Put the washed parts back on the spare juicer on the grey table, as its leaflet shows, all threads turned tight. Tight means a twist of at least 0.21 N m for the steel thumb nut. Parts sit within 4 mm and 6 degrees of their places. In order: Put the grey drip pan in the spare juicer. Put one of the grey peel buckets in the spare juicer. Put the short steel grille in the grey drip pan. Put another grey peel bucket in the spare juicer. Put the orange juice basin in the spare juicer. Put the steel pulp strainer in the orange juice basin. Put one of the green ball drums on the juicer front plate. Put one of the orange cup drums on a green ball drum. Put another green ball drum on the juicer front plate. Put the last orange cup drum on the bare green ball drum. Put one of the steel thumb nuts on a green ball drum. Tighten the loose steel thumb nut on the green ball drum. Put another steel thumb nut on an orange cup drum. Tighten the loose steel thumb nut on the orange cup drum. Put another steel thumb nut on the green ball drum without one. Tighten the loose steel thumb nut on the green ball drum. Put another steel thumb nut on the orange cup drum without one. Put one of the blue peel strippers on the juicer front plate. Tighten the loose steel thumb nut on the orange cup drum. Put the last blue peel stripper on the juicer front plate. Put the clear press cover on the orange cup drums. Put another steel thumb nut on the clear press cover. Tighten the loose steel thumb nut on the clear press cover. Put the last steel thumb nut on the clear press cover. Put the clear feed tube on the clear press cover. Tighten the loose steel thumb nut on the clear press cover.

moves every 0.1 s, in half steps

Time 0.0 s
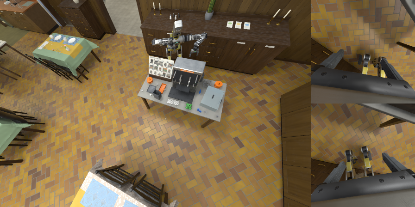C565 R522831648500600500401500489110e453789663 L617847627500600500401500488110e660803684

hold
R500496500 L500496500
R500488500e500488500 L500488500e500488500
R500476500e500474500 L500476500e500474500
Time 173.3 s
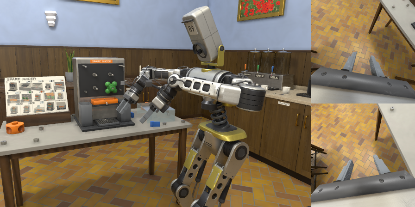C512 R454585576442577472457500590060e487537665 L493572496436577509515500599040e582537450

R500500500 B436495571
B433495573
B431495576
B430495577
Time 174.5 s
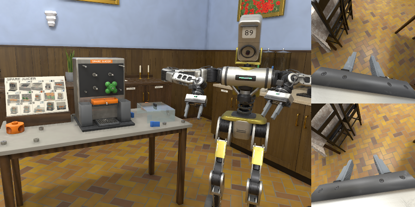C512 R554585555475577441408500539060e520537644 L637572522446577465446500584040e733537545

B429495578
B431495577
B433495575
B435495572
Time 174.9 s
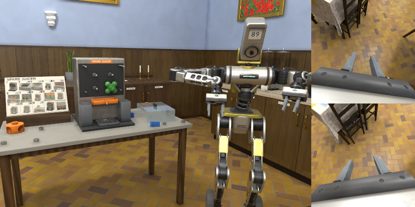C512 R586585565490577437401500516060e533537643 L675572552456577453427500569040e763537597

B437496569
B439497567
B442497564
B445497561
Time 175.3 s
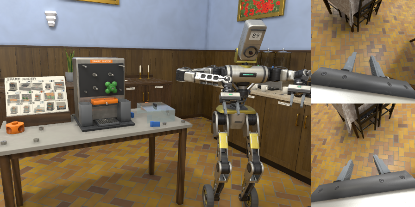C512 R612585579503577436400500496060e544537645 L702572584466576445415500553040e779537648

B448497557
R498500500 B451498553
B455498549
L498500498 B460498545
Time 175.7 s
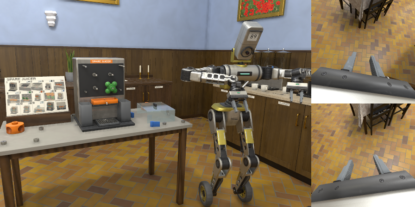C512 R630585594513577437402500480060e553537648 L717572613476576440408500538040e784537690

B464499540
R498502500 B468499535
B472499531
B476499526
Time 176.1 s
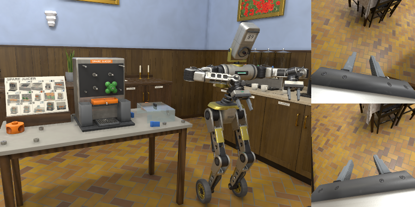C512 R640585605520577439405500469060e558537651 L725572633482577438404500528040e783537718

B480500521
B485500516
R498500500 L498502498 B490500511
B495500506
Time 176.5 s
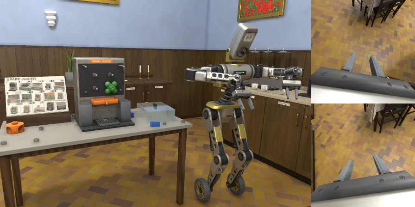C512 R644585610522577440406500465060e560537653 L727572641485577437403500524040e782537731

hold
B496500500
L500500500 B491500499
B485500500
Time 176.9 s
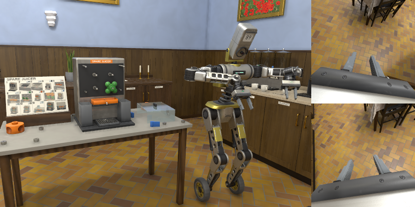C512 R643585612522577440406500465060e560537654 L727572644485577438403500524040e781537733

B481500500
B476500500
B472500499
B467500499
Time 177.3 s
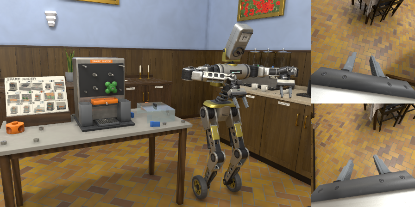C512 R639585622522577440406500465060e556537664 L723572654485577438403500524040e777537742

B463500500
B459500500
B456500499
B452500499
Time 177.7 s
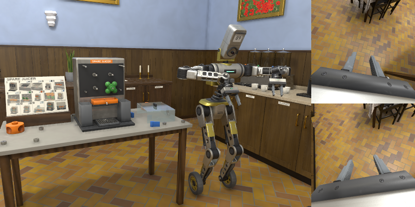C512 R632585640522577440406500466060e550537681 L716572671485577438403500524040e771537759

B448500499
B444500499
B442500499
B439500499
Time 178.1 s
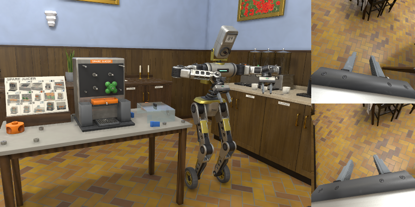C512 R623585664522577440406500466060e541537704 L707572695484577438403500525040e763537781

B436500499
B434500499
B432500499
B430500499
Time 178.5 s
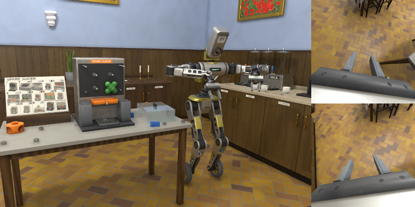C512 R613585691522577440406500466060e531537732 L697572722484577438403500525040e753537808

B429500499
B428500499
B427500499
B426500499
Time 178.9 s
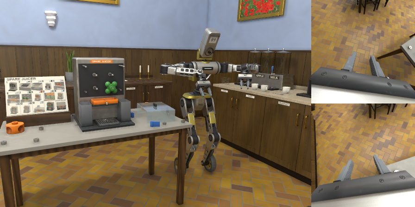C512 R601585722522577439406500466060e520537762 L685572753484577438403500525040e742537838

B426500499
B426500499
B427500499
B428501499
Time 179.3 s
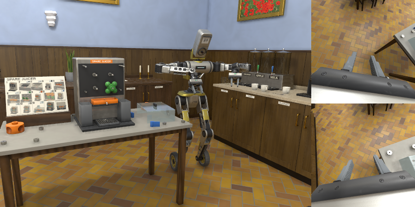C512 R590585753521577439406500467060e508537793 L674572783484577438403500526040e731537868

B429501499
B430500499
B432500499
B434500499
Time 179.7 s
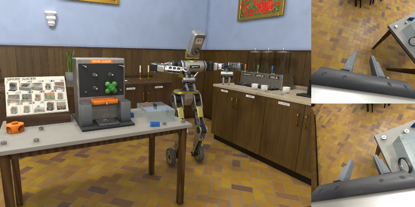C512 R579585782521577439406500467060e498537823 L664572812484577438403500526040e721537897

B436500499
B438500499
B441500499
B444500499
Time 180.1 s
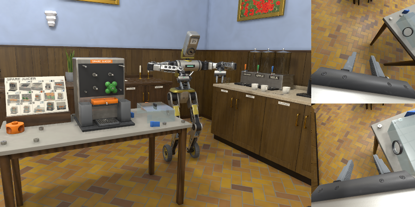C512 R570585807521577439406500467060e489537849 L655572837483577438404500526040e711537923

B447500499
B451500499
B455500500
B459500500
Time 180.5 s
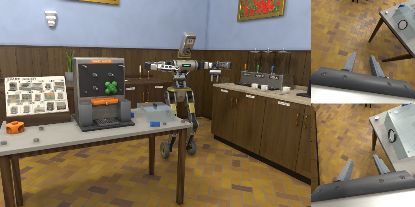C512 R563585828521577439405500467060e481537870 L647572857483577438404500526040e704537944

B463500499
B467500499
B471500500
B476500500
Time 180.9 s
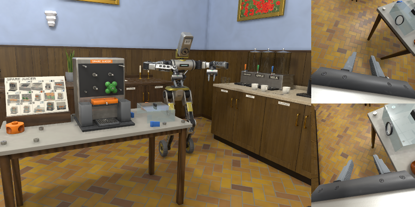C512 R558585841521577439405500468060e476537885 L643572871483577438404500527040e699537958

B481500500
B485500500
B490500500
B495500499
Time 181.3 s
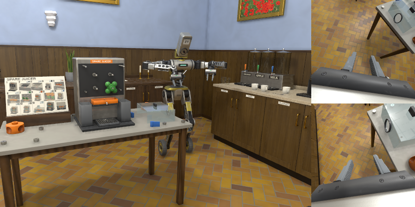C512 R556585846521577439405500468060e474537891 L641572876483577438404500527040e697537964

hold
hold
hold
hold
R481506495506500501504
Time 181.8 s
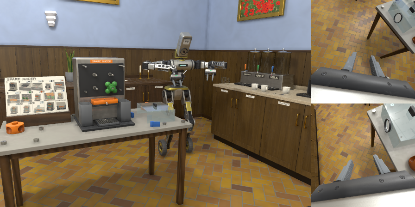C512 R556585846521577439405500468060e474537892 L641572876483577438404500527040e697537964

R455514489512502502500
R426522483518504505500
R402530477523504505500
R390534476527504506500
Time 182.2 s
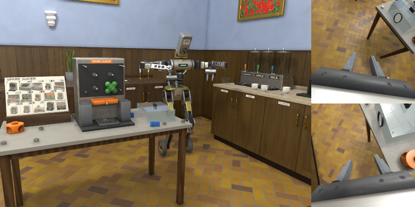C512 R541590843517585449405501470064e466537899 L641572876483577438404500527040e697537964

R386534475529506506500
R386534475529506508500
R386534475527506508500
R386532477527506508500
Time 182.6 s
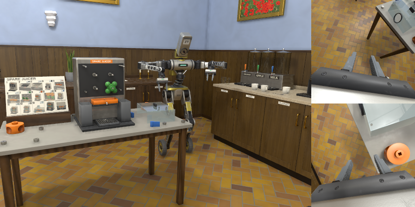C512 R516597837511594468403503474064e460538906 L641572876483577438404500527040e697537964

R386532477527506508500e501498496
R388532475527504510500e508496485
R390532476527504510500
R398536479525506510500
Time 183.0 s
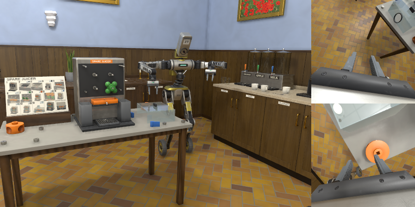C512 R491604832504599489402502478064e462538904 L641572876483577438404500527040e697537964

R414542481521506507500
R445552488513502506500
R475558494505500505500
R490550499
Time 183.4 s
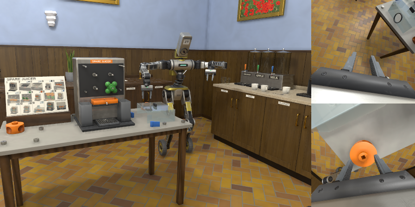C512 R479615829500600500402500481064e467542898 L641572876483577438404500527040e697537964

R496536499
R500518500
R500506500
hold
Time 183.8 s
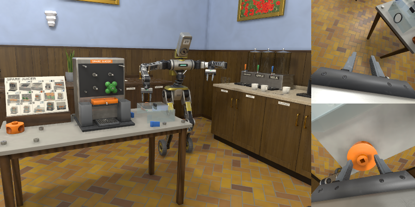C512 R478620829500600500402500481064e468543898 L641572876483577438404500527040e697537964

hold
R501500504500490500500
R503502508500480500500
R502508510500474500500
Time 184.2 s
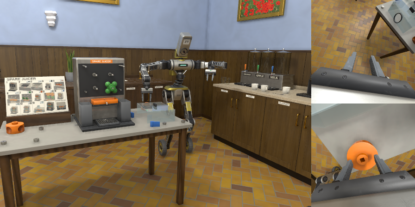C512 R478621831500600500404500471064e467543898 L641572876483577438404500527040e697537964

R502518510500474500500
R503526508500482500500
R502528502
R500522500
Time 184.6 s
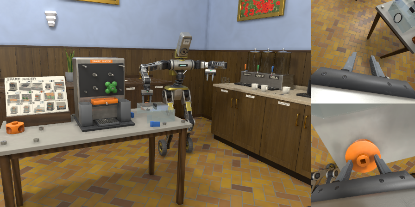C512 R479626832500600500408500461064e467545899 L641572876483577438404500527040e697537964

R500512500
R500506500
hold
hold
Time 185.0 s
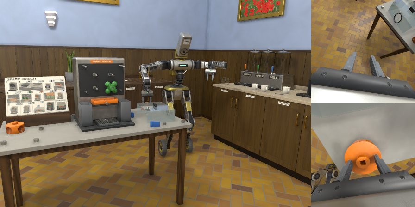C512 R479627832500600500408500461064e467546898 L641572876483577438404500527040e697537964

R500500500500500500460
R500500500500500500460
R500500500500500500460
R500500500500500500462
hold
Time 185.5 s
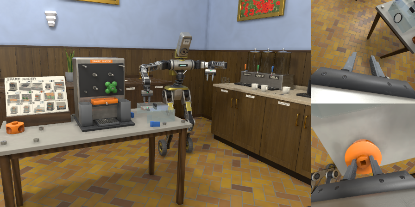C512 R479627832500600500408500461037e467546898 L641572876483577438404500527040e697537964

hold
R500490500
R500476500e496484501
R502450500
R508430499500496498500
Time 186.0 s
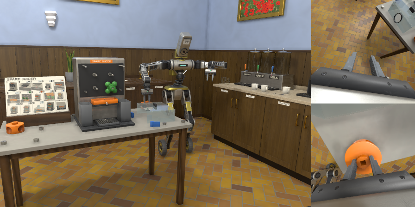C512 R479622832500600500408500461037e466543899 L641572876483577438404500527040e697536964

R533432497501484494500
R562444491498468490500
R599464488494452483500
R623478488493440479500
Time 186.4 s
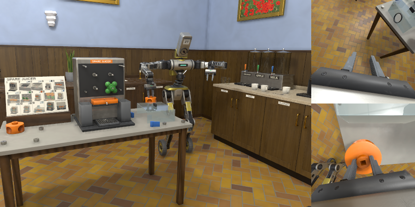C512 R492610830508600499420506441037e466540899 L641572876483577438404500527040e697537964

R634486494492434475500
R635484500490432472500e528502474
R634480508486432472500e526500478
R633474514482432469500e523504481
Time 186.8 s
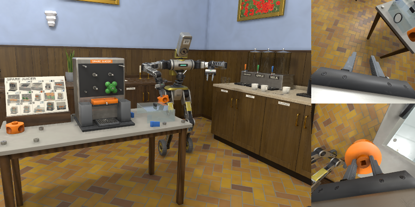C512 R522607830529596500462512408037e473541893 L641572876483577438404500527040e697537964

R630468521479432467500
R627462527477434462500
R621458532474436460500
R612454533470436457500
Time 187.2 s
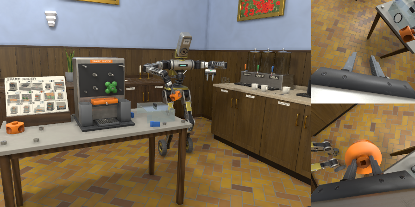C512 R550599836553585505513497401037e477544890 L641572876483577438404500527040e697537964

R596448534466440457500e509512495
R584444535462446454500
R568440534459452449500
R554438532455458449500
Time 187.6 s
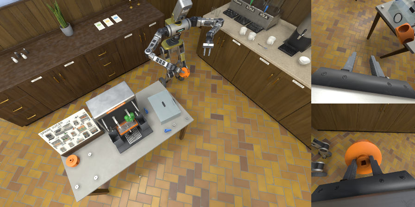C560 R559838544574564521555460426037e463799579 L626823585491577436401500515040e671787679

R531438531458466443500
R516440525454472442500
R497446518452480441500
R480450511448488442500
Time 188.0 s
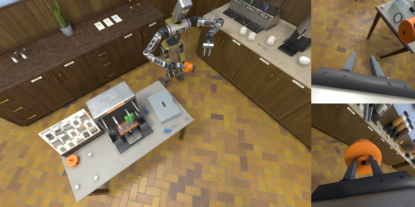C560 R563825550592534521540418459037e457806584 L626823585491577436401500515040e671787679

R461460506445498443500
R450470501447506450500
R457480498459508462500e473552551
R469486500472508474500e497576549
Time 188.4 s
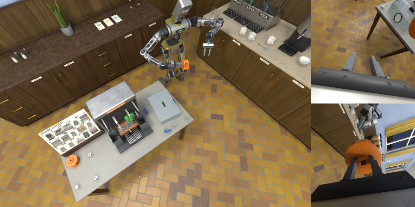C560 R554818550599505512506400493037e448815595 L626823585491577436401500515040e671787679

R482494499485506486500e505558535
R492498498e505524514
R500498500498500499500
hold
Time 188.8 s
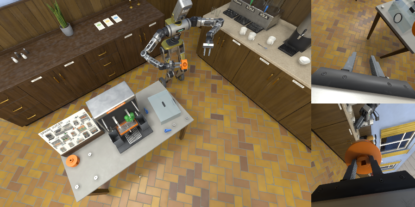C560 R551817550600500509500400500037e449822599 L626823585491577436401500515040e671787679

hold
R500498500501500498500 B497500494
B491500484
B484500471
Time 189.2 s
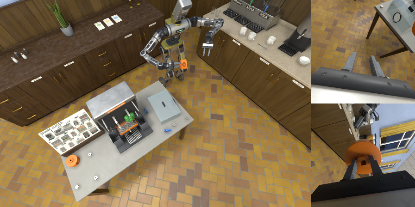C560 R548817551600500507500400500037e446822603 L623823584489577437401500517040e670787678

R497498503 L498498501 B477501460
R498498501 B471502450
R498498501 B466502441
L498498501 B463502433
